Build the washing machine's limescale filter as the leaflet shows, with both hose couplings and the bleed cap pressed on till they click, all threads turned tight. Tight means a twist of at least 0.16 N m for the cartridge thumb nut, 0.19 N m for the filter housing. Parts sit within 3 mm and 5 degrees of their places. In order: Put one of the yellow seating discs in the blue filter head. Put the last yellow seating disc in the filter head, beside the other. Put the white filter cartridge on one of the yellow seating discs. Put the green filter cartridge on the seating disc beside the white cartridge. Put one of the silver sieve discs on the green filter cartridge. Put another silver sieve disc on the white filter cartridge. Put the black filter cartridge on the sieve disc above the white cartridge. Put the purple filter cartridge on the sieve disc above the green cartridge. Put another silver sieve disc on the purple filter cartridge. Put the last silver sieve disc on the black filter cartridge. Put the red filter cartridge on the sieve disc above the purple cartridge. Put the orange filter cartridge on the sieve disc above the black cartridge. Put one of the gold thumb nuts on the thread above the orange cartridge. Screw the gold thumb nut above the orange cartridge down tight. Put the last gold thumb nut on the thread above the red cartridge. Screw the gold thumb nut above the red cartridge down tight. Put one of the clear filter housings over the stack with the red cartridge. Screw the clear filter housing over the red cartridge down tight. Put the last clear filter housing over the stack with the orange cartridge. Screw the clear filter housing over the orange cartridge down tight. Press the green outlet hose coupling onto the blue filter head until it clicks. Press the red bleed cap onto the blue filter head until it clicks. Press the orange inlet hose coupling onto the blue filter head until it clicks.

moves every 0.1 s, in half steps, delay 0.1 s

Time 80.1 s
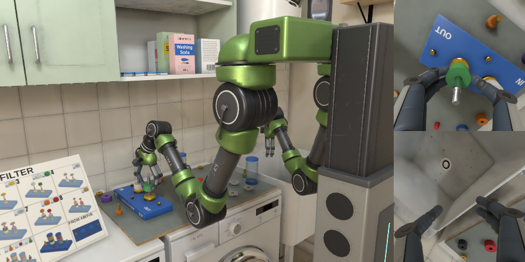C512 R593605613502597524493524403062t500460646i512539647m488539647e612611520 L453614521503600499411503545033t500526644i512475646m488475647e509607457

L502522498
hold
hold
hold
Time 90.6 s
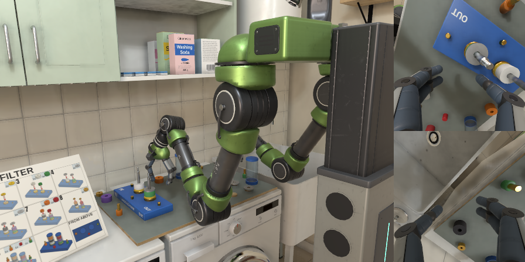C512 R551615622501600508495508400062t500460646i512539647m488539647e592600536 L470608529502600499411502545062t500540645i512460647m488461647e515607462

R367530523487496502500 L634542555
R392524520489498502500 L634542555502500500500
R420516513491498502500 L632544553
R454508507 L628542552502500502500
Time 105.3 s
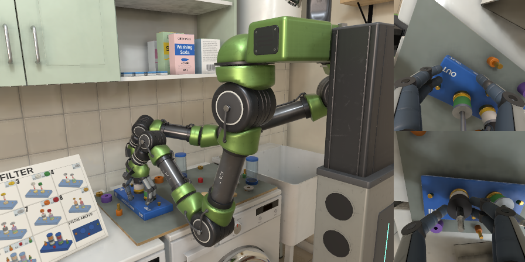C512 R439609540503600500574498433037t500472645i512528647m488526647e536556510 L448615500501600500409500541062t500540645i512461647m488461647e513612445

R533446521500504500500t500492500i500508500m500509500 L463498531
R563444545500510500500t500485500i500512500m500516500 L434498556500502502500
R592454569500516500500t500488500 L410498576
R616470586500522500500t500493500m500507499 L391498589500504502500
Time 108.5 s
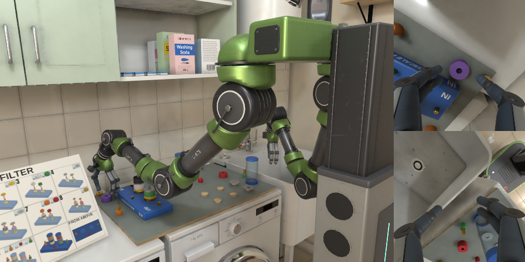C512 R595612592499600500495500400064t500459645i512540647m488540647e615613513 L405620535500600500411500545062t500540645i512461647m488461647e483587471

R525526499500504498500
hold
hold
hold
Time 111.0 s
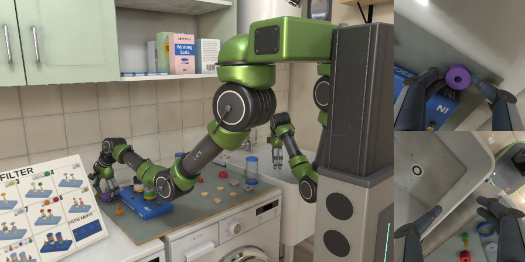C512 R598615592500600500493500400064t500459645i512540647m488540647e616614510 L405628535500600500411500545034t500525644i512475646m488474646e484589470

L522432494i500517495
L547410487
L574398478
L597396472
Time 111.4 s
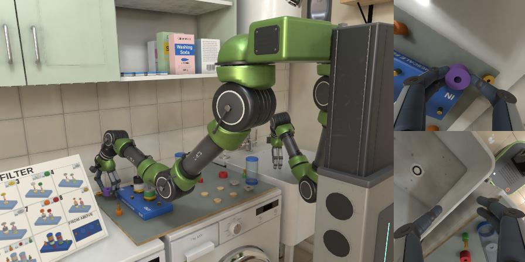C512 R598615592500600500493500400064t500459645i512540647m488540647e616614510 L412615533500600500411499545033t500525644i512475646m488474646e486590470

L611400467
L619404466
L621406463
L623406463
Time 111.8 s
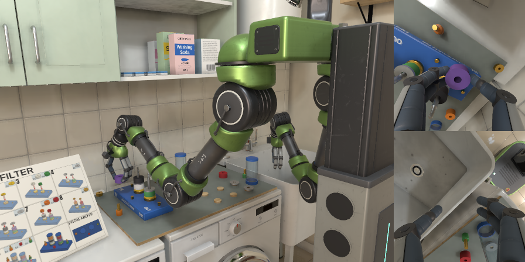C512 R598615591500600500493500400064t500459645i512540647m488540647e616614510 L427602529499600501411499545033t500525644i512475646m488474646e492595469

L623410463
L625426464
L621448465
L597480472
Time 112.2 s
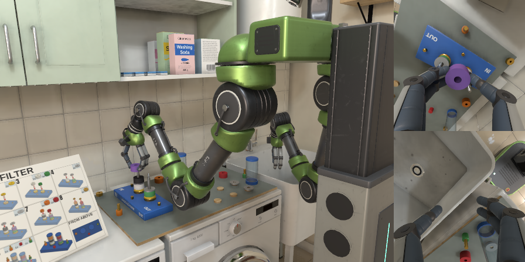C512 R598615592500600500493500400064t500459645i512540647m488540647e616614510 L445590523499600501411499545033t500525644i512475646m488474646e498597469

L567504481
L537514487
L518512493
hold
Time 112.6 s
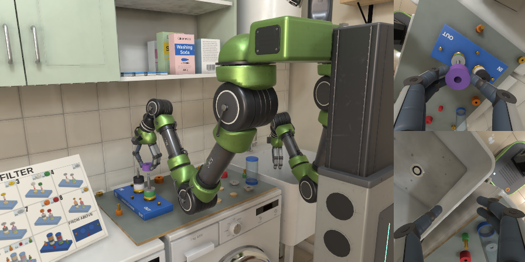C512 R598615592500600500493500400064t500459645i512540647m488540647e616614510 L454591521500600500411500545033t500525644i512475646m488474646e502600468

hold
hold
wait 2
L498506500501500496500
L496516499499500494500
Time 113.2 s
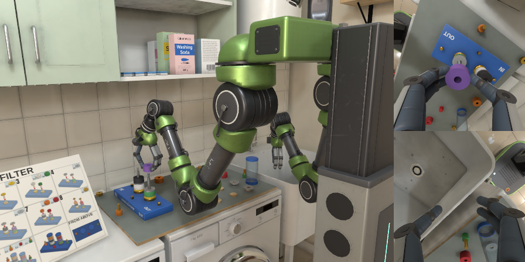C512 R598615592500600500493500400064t500459645i512540647m488540647e616614510 L454591521500600500411500545033t500525644i512475646m488474646e503600467

L496528499
L496538499
L498552498
L500564498
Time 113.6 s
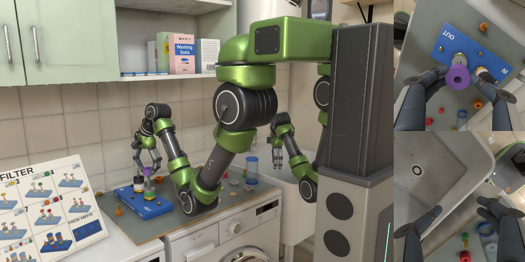C512 R598615592500600500493500400064t500459645i512540647m488540647e616614510 L453596521503600499411503545033t500525644i512475646m488474646e503602465

L500572498
L502574498
L502560498
L502542498
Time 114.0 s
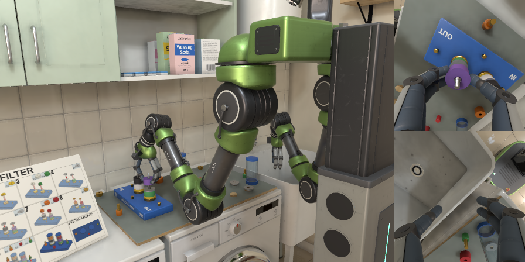C512 R598615592500600500493500400064t500459645i512540647m488540647e616614510 L453607521503600499411503545033t500525644i512475646m488474646e507606460

L500522498
hold
L500502498
hold
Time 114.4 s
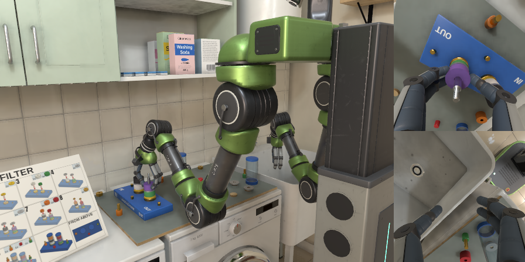C512 R598615592500600500493500400064t500459645i512540647m488540647e616614510 L453610521503600499411503545033t500525644i512475646m488474646e508606459

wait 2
Lt500490498i500509498m500509498
L500496498t500499500i500501500m500501500
L500492498t500501500i500498500m500498500
L502486498t500502500i500497500m500497500
L510466502500502500500t500503500i500496500m500496500
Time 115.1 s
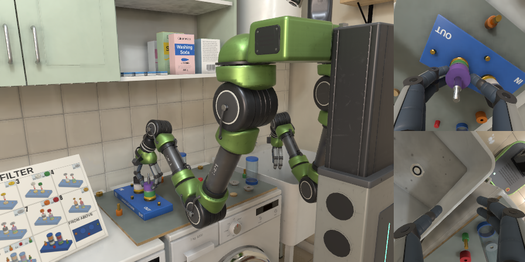C512 R598615592500600500493500400064t500459645i512540647m488540647e616614510 L453610521503600499411503545037t500527645i512473647m488472647e508606459

L522448511t500508500i500492500m500492500
L553446529500504500500t500514500i500488500m500489500
L585462545500504500500t500512500i500490500
L611486558500506500500t500507500
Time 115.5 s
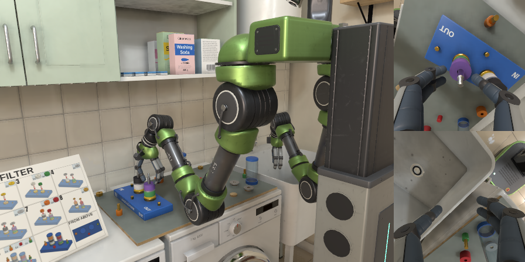C512 R598615592500600500493500400064t500459645i512540647m488540647e616614510 L457603524503600499411503546055t500537645i512464647m488464647e508604463

L624506565500506500500
L627520568500508500500
L627526568502508502500
L627530568502508500500
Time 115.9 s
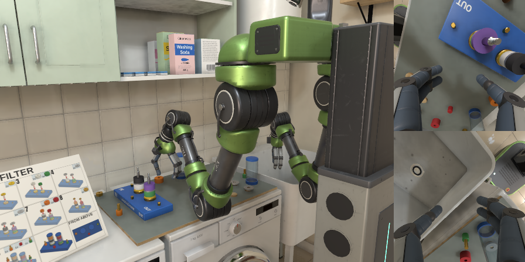C512 R598615592500600500493500400064t500459645i512540647m488540647e616614510 L476604533502600499413502549063t500541645i512460647m488460647e517605466

L629530568502508500500
L629532568
L629532568500506500500
L627530568500506500500
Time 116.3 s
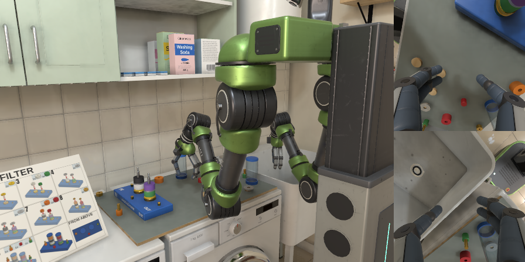C512 R598615592500600500493500400064t500459645i512540647m488540647e616614510 L495609544502600499415502552063t500541645i512460647m488460647e525605469

L627530568502508500500
L627530568502508500500
L627530568502508500500
L628530566502508500500
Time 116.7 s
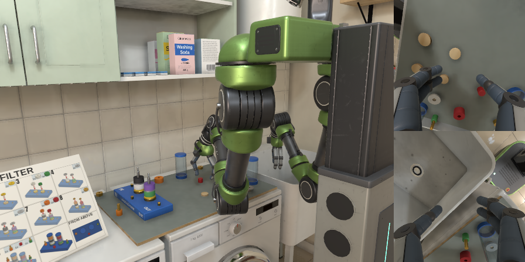C512 R598615592500600500493500400064t500459645i512540647m488540647e616614510 L517614556501600499417501556063t500541645i512460647m488460647e533603472

L628528566
L622528565502506500500
L613526559502506500500
L590520548
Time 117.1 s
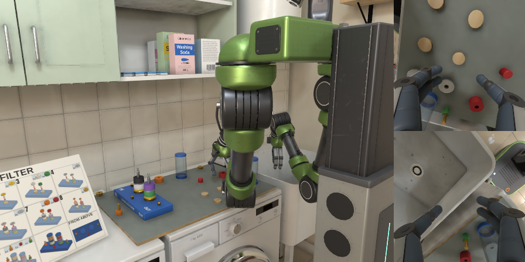C512 R598615592500600500493500400064t500459645i512540647m488540647e616614510 L534618565500600500419500558063t500541645i512460647m488460647e540600478

L567514534502504500500
L539508518
L521504508
L508500502
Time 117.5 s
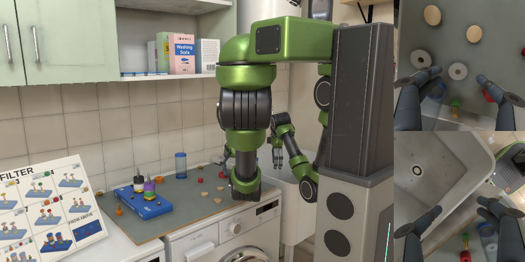C512 R598615592500600500493500400064t500459645i512540647m488540647e616614510 L544621570500600500420500560063t500541645i512460647m488460647e544597481

hold
hold
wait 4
L497500495
hold
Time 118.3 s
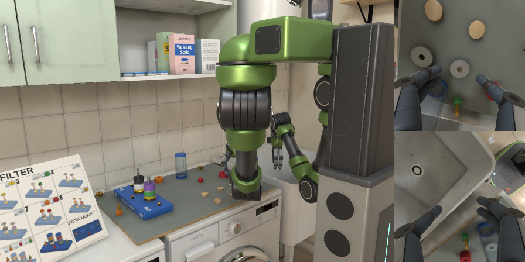C512 R598615592500600500493500400064t500459645i512540647m488540647e616614510 L545621570500600500420500560063t500541645i512460647m488460647e544597481

hold
L498498498
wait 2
L498518498t500495501i500505500m500505500
L498536498
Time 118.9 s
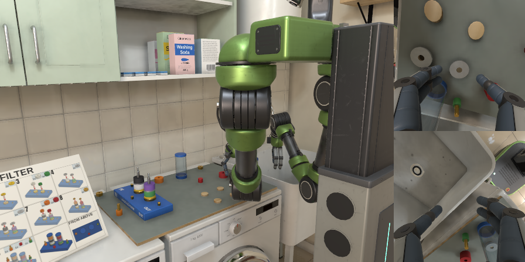C512 R598615592500600500493500400064t500459645i512540647m488540647e616614510 L545621570500600500420500560063t500541645i512460647m488460647e544598481

L498544498t500495500i500505500m500505500
L498540498500500500500t500495500i500505500m500505500
L500526500t500495500i500505500m500505500
L500518498t500495500i500505500m500505500
